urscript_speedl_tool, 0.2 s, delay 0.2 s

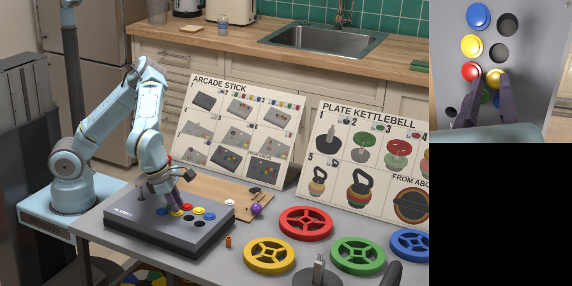R -100 828 1296, 39 91 -10, -24 0 -97, 25. Camera 912, 0 44 90, 100 -1 0

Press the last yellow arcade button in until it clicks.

speedl(in_tool([-0.014, -0.001, 0.034, 0.00, 0.00, 0.00]), a=5)
rq_move(225)
